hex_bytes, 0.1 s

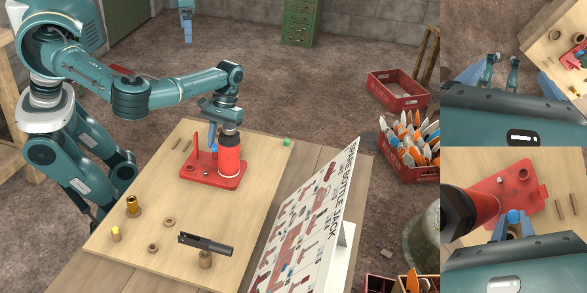R -9 756 986, -16 95 -27, -86 0 51, 26. L -104 542 1285, 0 100 0, 17 0 -99, 110. Base. Camera 828, 0 61 79, 100 0 0

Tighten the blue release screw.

800800800800800800FFF800800800800800800000800800800
